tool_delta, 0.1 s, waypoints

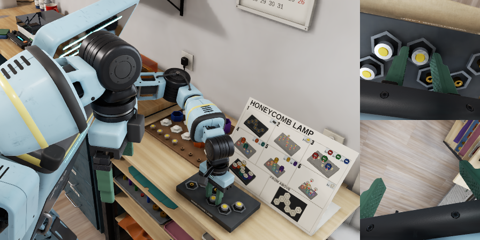R -90 427 476, 0 100 0, 15 0 99, 110. L 148 878 863, 1 100 -1, -66 1 75, 33. Base. Camera 927, 2 55 83, 100 -4 0

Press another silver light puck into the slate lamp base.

R500500500500500500500 L499503479499500500500 B500500500
